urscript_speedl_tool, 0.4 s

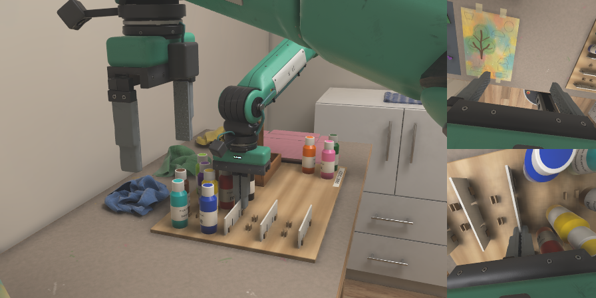R 34 384 853, 0 100 0, -93 0 36, 2. L -74 143 480, 0 100 0, 37 0 93, 110. Base. Camera 1242, 0 30 95, 100 1 0

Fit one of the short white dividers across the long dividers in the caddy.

speedl(in_tool([0.000, 0.000, -0.027, 0.00, 0.00, 0.00]), a=5) # right
rq_move(255) # right
speedl(in_tool([0.000, 0.000, 0.000, 0.00, 0.00, 0.00]), a=5) # left
rq_move(0) # left
set_base([0.000, 0.000, 0.000])
